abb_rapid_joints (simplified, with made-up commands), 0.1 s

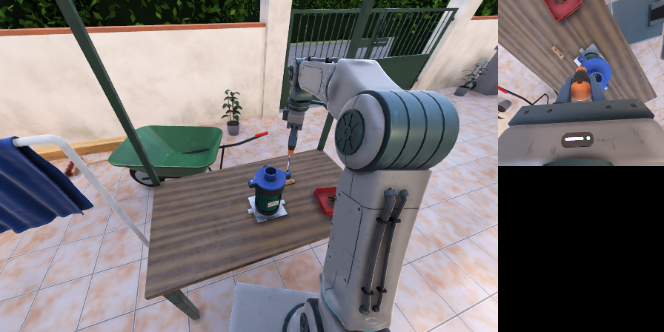R joints -3 19 7 81 -4 79 -68, 571 65 383, 2 -3 -100, -98 20 -3, 31. Torso joints 473. Base. Head 7 42. Camera 6 159 751, 73 9 -67, 12 -99 0
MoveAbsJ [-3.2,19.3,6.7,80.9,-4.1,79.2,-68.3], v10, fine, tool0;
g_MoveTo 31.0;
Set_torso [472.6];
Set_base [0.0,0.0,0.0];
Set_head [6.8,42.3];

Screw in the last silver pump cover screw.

MoveAbsJ [-6.7,20.1,1.6,79.9,-2.1,80.0,-38.0], v300, fine, tool0;
g_MoveTo 0.0;
Set_head [6.7,42.3];
